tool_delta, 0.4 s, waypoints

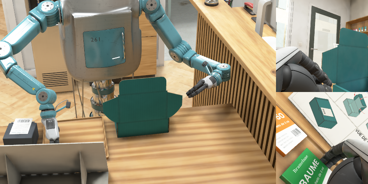R -351 1092 1348, 0 100 0, 19 0 -98, 69, tips 15 5 124, 21 90 125, 4 90 125. L 219 985 1603, -83 49 -26, 2 50 86, 0, tips 15 -41 124, 21 -51 125, 4 -50 125. Base. Camera 1913, -1 52 85, 100 1 0

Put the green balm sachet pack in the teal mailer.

R500500450500500500485t501517499i500489500m500493499 L500500501500500501500t501496499i499503500m500500499 B500500500
